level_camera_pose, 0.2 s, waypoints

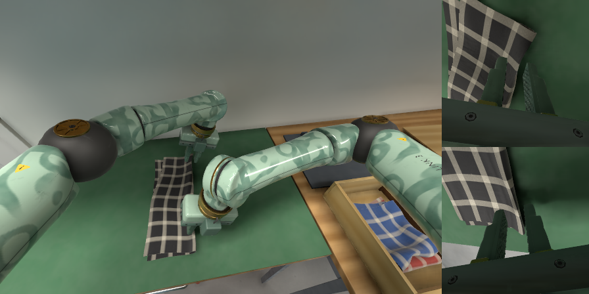R -60 449 154, -36 93 -6, 92 36 16, 22. L -99 448 382, -34 94 -6, 92 35 16, 21. Base. Head -10 46. Camera 491, 0 72 69, 100 0 0
R485612289464593494592536516022 L475612345466594494592535516021 B500500500 E500500

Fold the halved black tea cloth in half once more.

R488609289469595494594531516022 L477609345471595494594530516021
